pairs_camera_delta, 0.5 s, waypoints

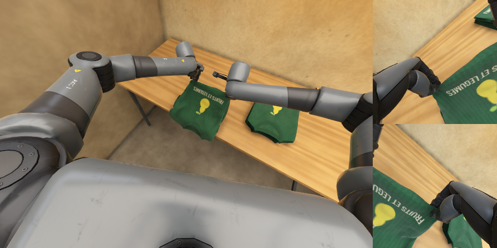R 230 -169 692, -5 54 84, 52 -70 48, 2, tips 13 35 124, 24 53 126, 6 55 126, -13 46 120. L 54 -269 744, -5 53 85, -52 71 -47, 0, tips 13 -39 123, 24 -49 125, 6 -53 125, -13 -47 121. Base. Head 9 62. Camera 732, 0 -47 -88

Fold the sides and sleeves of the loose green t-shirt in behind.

R: position x=-2 y=+3 z=-2 rotation rx=+0.0 ry=+0.0 rz=+0.0 grip=-2 thumb thumb_x=+9 thumb_y=+41 thumb_z=-22 index index_x=-2 index_y=-28 index_z=-14 middle middle_x=+0 middle_y=-15 middle_z=-8 ring ring_x=+1 ring_y=-4 ring_z=-2 | L: position x=-2 y=+4 z=-2 rotation rx=+0.1 ry=-0.1 rz=-0.2 thumb thumb_x=+9 thumb_y=-38 thumb_z=-22 index index_x=-2 index_y=+24 index_z=-13 middle middle_x=+0 middle_y=+14 middle_z=-8 ring ring_x=+0 ring_y=+0 ring_z=+0 | base forward=+2 left=+0 turn_left=-0.2
